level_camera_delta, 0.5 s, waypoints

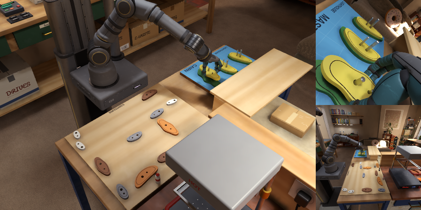R 225 849 1113, 0 100 0, 90 0 43, 46, tips 14 9 105, 18 68 105, 3 68 106. Base. Camera 916, -2 69 73, 100 2 0

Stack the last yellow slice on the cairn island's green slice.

R500525499499500500485t501517498i500490499m500495499 B500500500
